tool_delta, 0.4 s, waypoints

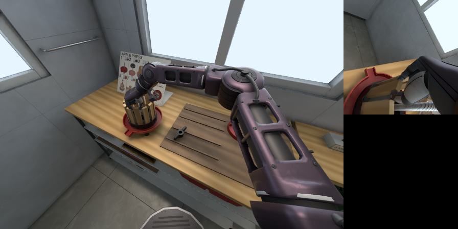R -163 346 391, -4 98 17, -100 -3 -8, 13, tips 13 22 105, 13 57 106, 5 37 57, -8 35 51, -18 34 46. Base. Camera 527, 0 70 71, 100 0 0

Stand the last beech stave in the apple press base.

R501499503500500500487t501505499i501495499m500500500l501500500 B500500500
